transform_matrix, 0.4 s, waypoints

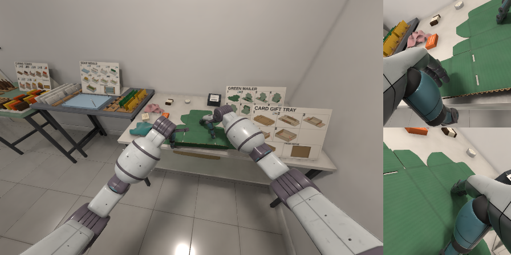R 893 -61 793, -1 0 -100, 89 45 -1, 119, tips 14 -18 149, 33 155 141, 8 161 147. L 732 167 837, 2 -1 -100, -95 -32 -1, 62, tips 21 -17 153, 30 -99 155, 6 -100 154. Base. Head 4 42. Camera 203 6 1432, 74 5 -67, 7 -100 0
right matrix: -0.446 0.895 -0.013 0.893 0.895 0.446 -0.002 -0.061 0.004 -0.012 -1.000 0.793; gripper: 0.119; thumb: 0.014 -0.018 0.149; index: 0.033 0.155 0.141; middle: 0.008 0.161 0.147
left matrix: 0.320 -0.947 0.016 0.732 -0.947 -0.320 -0.010 0.167 0.015 -0.012 -1.000 0.837; gripper: 0.062; thumb: 0.021 -0.017 0.153; index: 0.030 -0.099 0.155; middle: 0.006 -0.100 0.154
base: 0.000 0.000 0.000
head: 0.069 0.732

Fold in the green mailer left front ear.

right matrix: -0.458 0.889 -0.010 0.890 0.889 0.458 0.011 -0.063 0.014 -0.004 -1.000 0.769; thumb: 0.015 -0.017 0.150; middle: 0.011 0.157 0.149
left matrix: 0.311 -0.950 0.015 0.774 -0.950 -0.311 -0.010 0.164 0.014 -0.011 -1.000 0.827; thumb: 0.021 -0.017 0.154; index: 0.030 -0.100 0.155
